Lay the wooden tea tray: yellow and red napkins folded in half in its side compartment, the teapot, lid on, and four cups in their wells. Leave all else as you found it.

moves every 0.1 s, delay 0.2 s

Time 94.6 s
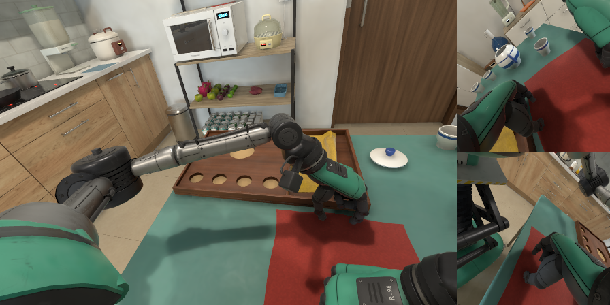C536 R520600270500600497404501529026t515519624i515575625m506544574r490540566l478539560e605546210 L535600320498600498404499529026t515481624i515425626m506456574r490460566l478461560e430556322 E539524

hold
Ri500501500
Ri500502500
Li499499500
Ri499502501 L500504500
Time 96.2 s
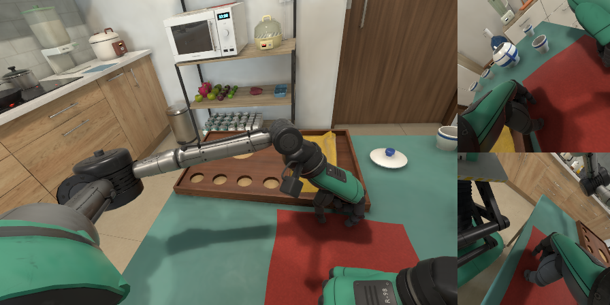C536 R520601271500600497404501529018t514525625i514571627m506544574r490540566l478539560e605547210 L535602321498600498404498529020t515480626i515433626m506456574r490460566l478461560e431557323 E539524

R504506500499500499500t501513497i502483496
R504505500m500500497r500500497l501500497 Lm500500497r500500497l501500497
Rm500500497r500500497l501500497 Lt499500500i499495502m500500503r500500502l500500502
Rm500500497r500500497 Lt500498500i499494502m500500503
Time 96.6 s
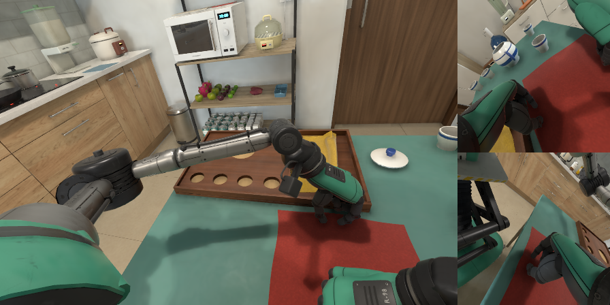C536 R520602271499600497404500528002t516537622i515564625m507544571r490540564l479539557e605548210 L535602321497600498404498529010t515475624i516443623m506456571r490460564l479461557e431557323 E539524

Rm500500497r500500497l500500498 Lt500493499i500500501m500500501r500499501l500500501
Rt500501500m500500497r500501497l500500498 Lt501488498i501507498m500500497r500500497l500500497
Ri501493498m500500497l500500498 Lt501487498i501508498l501500497
Rt500501500m500500497r500501498l500501498 Lt501487497m500500497r500500497l501500497
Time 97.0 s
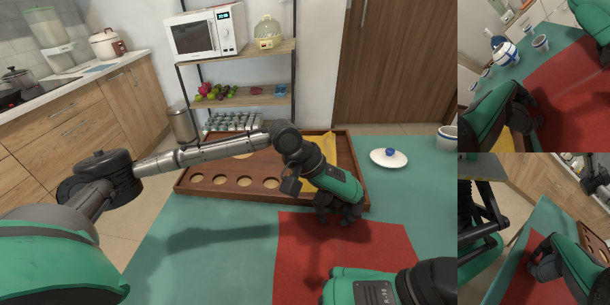C536 R520602271500600497404500528000t516539622i516559624m507544568r490540560l479539554e605548210 L535602321498600498404498529013t515476625i516440625m506457573r490460565l479461558e431557323 E539524

Rm500500497r500501498 Lt500498500i499494502m500500503r500500502l500500502
Rt501502500m500501498l500501499 Lt500494499i499495502r500500504l500500503
Rm500501498r500501499l500501499 Lt500490498i500501500m500500501r499499501l500500502
Ri501493499r499501499 Lt500495499i500499500m500500501r500500502l500500502
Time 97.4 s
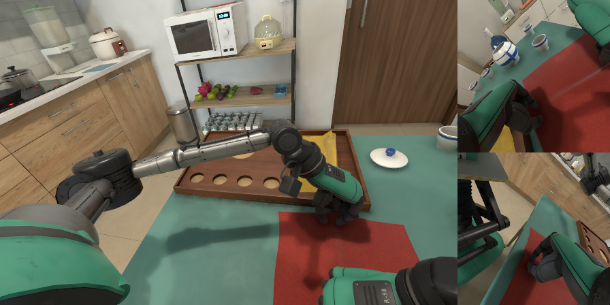C536 R520602271500600497404501528000t515539622i516558624m507544564r490541557l479540552e605548210 L535602321498600498404498529010t516475624i516443624m507457572r491460563l479461557e431556323 E539524

Ri501494499l500501499 Lt500490498i500503499m500500499r500499500l500499500
R501504500t501500500i500495499r499501499 L502504500t500494499i500498500m500500501r500500501l500500501
R498504500t500499500i500497499m500500501r500501500l500500501e499497505 L502503500t500490498i500503499m500500499r500500498l500500499
R494503501t500498501i500498500m500500503r500500502l501499502 L502501500m500500497r500500497l500500497
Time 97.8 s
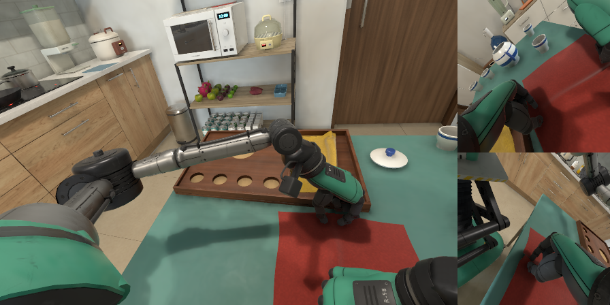C536 R520602271500600497404501529000t515539622i516558624m507545562r490542556l478542551e605547210 L535602321498600498404498529010t515475624i516443624m507457573r490460565l479460559e431557323 E539524

R491502502t500498501i500500501m500499504r500499503l501499503 L501499500t500491499i500502500
R491499502t500499501i500502501m500499504r500499503l501499503 L499496500m500500497r500500497
R494494501m499499504r500499503 L496491501500500500500t500499500i500499501m500500497r500500497l501499498
R497490501m499500504r500499503l500499502 L494489502t499501501i499493502m500500503r500500503l501500503
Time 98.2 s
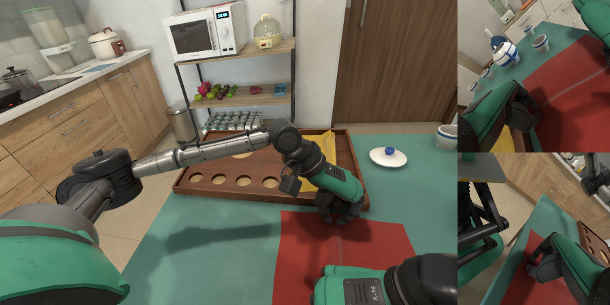C536 R517601271501600497404502528003t515532624i516556625m507544566r490542559l479541553e604546213 L534601320498600498404498529001t516467623i516446624m507457570r490460562l478460556e430556322 E539524

Rt500498500i499504500m500500506r500499505l500499504 Lm499500505r500500505l500501504e498493501
Rm500500505r500499505l500499504 L499498500l500501504
R500500499r500500504l501499503
Rm500500502 Lm500500501
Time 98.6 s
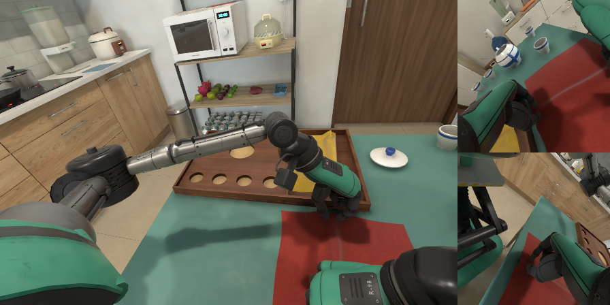C536 R516599272501600497404502528003t515534624i516559625m506543572r490540563l478539557e604545214 L533598321498600498404498529004t515467624i516440626m506457573r490460565l479461559e429555322 E539524

Rt500497500i500503500 Lt500501500
R503499499t500492500i499508500 L499500500501500501500t500507500i499493500
R507499498t500487500i499514500 L497500501t500512500i499488500
R510499497t500484500i499517500 L495500501t500516500i499483500
R513499496 L494500502t500513500i500487500
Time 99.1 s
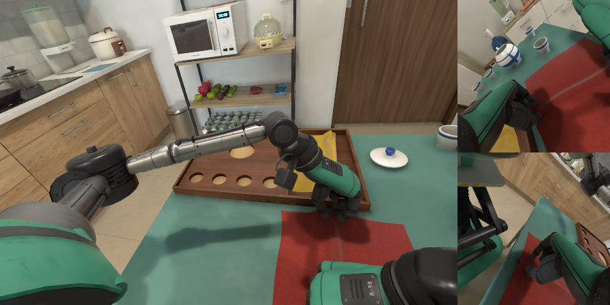C536 R517599271501600497404501529009t515529624i515563625m506543575r490540566l479539559e604545214 L533598321497600498404498529007t515469624i515438626m506456575r490460566l479461559e429554323 E539524

R514499495i500506500 L494499502500500501500
R513499495 L494499501
R510499496500500499500 L496499501
R508499498 L497500501
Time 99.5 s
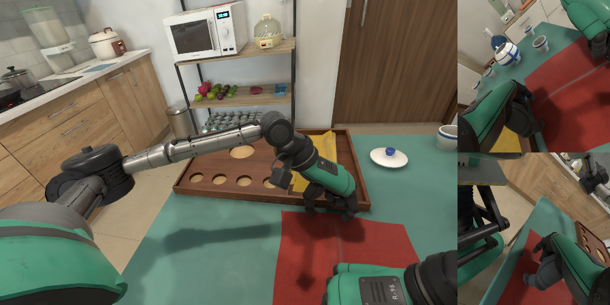C536 R522598270500600497404501529032t515514624i515580625m506543575r490540566l479539559e606545209 L531598322496600499404497529031t515485624i515421626m506456575r490460566l479461560e427553322 E539524

L498500501500500501500
R502500500
hold
hold
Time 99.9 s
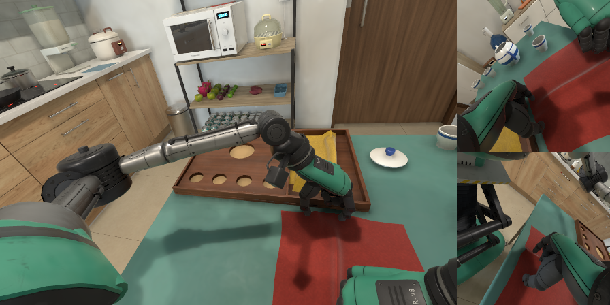C536 R525598269501600497404502529033t515513624i515580625m506543575r490540566l479539559e606545206 L529598322495600499404496529033t515486624i515420626m506456575r490460566l479461560e426553322 E539524

R502505499 L500504499
R503509498 L501509499
R502511498 L501511499
R501510499 L500509500
